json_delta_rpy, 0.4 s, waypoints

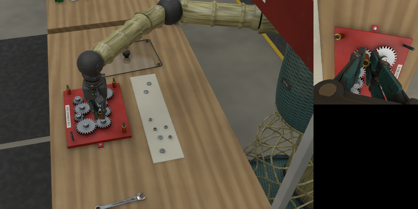R 905 -81 116, -3 1 -100, 99 -14 -3, 13. Base. Camera 904 879 1090, -16 -69 -71, -98 22 0

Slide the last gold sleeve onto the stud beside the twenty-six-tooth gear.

{"arm": {"position": {"x": 114.3, "y": 32.6, "z": -9.6}, "rotation": {"roll": -0.2, "pitch": -1.0, "yaw": 0.0}, "grip": 0.09}}
